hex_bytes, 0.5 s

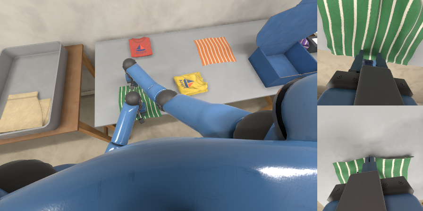R -161 776 504, -2 99 10, 98 0 19, 2. L -121 771 274, 0 100 0, 98 0 21, 40. Base. Camera 1594, 0 92 40, 100 0 0

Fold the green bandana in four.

800800800800800800F627E780D84380080080093F800800800
